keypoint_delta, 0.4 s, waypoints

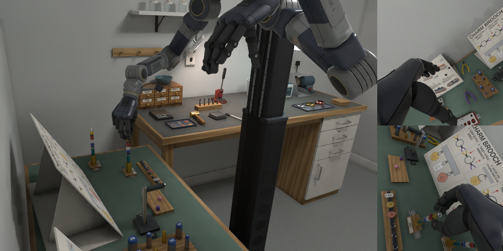R -200 456 1053, -1 100 1, -24 1 -97, 17, tips 15 30 125, 24 63 125, 6 63 126, -10 41 62, -22 40 57. L 93 103 616, 0 100 0, 88 0 47, 96, tips 15 12 123, 21 -106 124, 4 -106 125, -13 -107 122, -28 -104 102. Base. Camera 617, 2 36 93, 100 -5 0

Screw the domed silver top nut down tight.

R497500501472500500528500498t500500500i500500500m500500500r500500503l500500502 L500500501499500499499499499 B500500500
